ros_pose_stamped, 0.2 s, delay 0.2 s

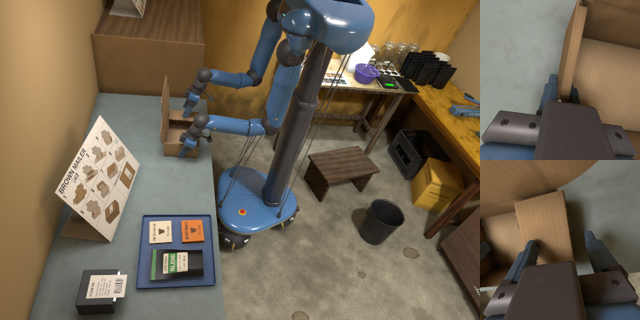R 480 -5 906, 36 10 -93, 2 -100 -9, 79. L 478 234 825, 36 1 -93, 2 -100 0, 13. Base. Camera 418 1444 1983, -14 -71 -69, -99 4 16
right_pose: {position: {x: 0.4800, y: -0.0052, z: 0.9064}, orientation: {x: -0.982, y: -0.003, z: -0.181, w: 0.048}}
right_gripper: {position: 0.0791}
left_pose: {position: {x: 0.4777, y: 0.2342, z: 0.8250}, orientation: {x: -0.983, y: -0.009, z: -0.183, w: 0.002}}
left_gripper: {position: 0.0131}
base: {forward: 0.0000, left: 0.0000, turn_left: 0.000}

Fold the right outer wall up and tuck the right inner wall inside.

right_pose: {position: {x: 0.4803, y: 0.0002, z: 0.8753}, orientation: {x: -0.976, y: 0.008, z: -0.189, w: 0.105}}
right_gripper: {position: 0.0501}
left_pose: {position: {x: 0.4784, y: 0.2327, z: 0.8207}, orientation: {x: -0.981, y: -0.012, z: -0.192, w: 0.002}}
left_gripper: {position: 0.0055}
base: {forward: -0.0001, left: 0.0001, turn_left: 0.001}
